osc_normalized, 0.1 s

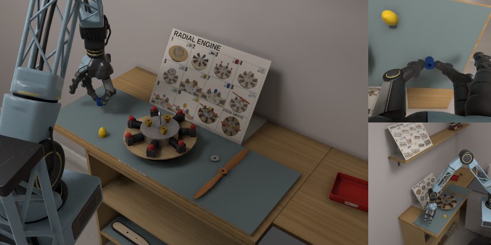R 657 140 983, 2 5 -100, 28 96 5, 20, tips 0 -23 176, 30 106 170, 0 21 178, -30 106 171. Base. Camera -526 -553 1844, 77 24 -59, 31 -95 1

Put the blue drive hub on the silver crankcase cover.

[-0.016, -0.038, 0.082, 0.000, 0.000, 0.000, 0.93, 0.000, 0.000, 0.000, 0.000, 0.000, 0.000, 0.000, 0.000, 0.000, 0.000, 0.000, 0.000, 0.000, 0.000, 0.000]
